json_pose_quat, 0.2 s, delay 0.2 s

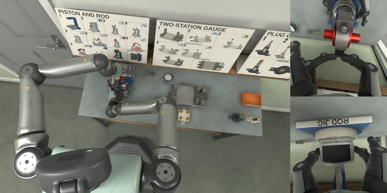R 561 59 57, 87 0 -50, 0 100 0, 77, tips 0 -52 145, 23 78 145, 0 43 145, -23 77 145. L 601 54 216, 38 -6 -92, 0 100 -7, 7, tips 0 14 129, 23 -95 136, 0 -11 131, -23 -95 136. Base. Camera 156 -157 1307, 27 3 -96, 12 -99 0
{"right": {"position": [0.561, 0.059, 0.057], "rotation": [0.502, 0.001, 0.865, -0.002], "gripper": 0.077, "thumb": [0.000, -0.052, 0.145], "index": [0.023, 0.078, 0.145], "middle": [0.000, 0.043, 0.145], "ring": [-0.023, 0.077, 0.145]}, "left": {"position": [0.601, 0.054, 0.216], "rotation": [0.192, -0.005, 0.981, -0.034], "gripper": 0.007, "thumb": [0.000, 0.014, 0.129], "index": [0.023, -0.095, 0.136], "middle": [0.000, -0.011, 0.131], "ring": [-0.023, -0.095, 0.136]}, "base": [0.000, 0.000, 0.000]}

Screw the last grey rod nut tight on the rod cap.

{"right": {"gripper": 0.062, "thumb": [0.000, -0.037, 0.145], "middle": [0.000, 0.023, 0.142], "ring": [-0.023, 0.078, 0.145]}, "left": {"position": [0.601, 0.055, 0.215], "rotation": [0.186, 0.121, 0.973, -0.058], "gripper": 0.000, "thumb": [0.000, 0.002, 0.121], "index": [0.023, -0.088, 0.140], "middle": [0.000, 0.006, 0.120], "ring": [-0.023, -0.087, 0.141]}}
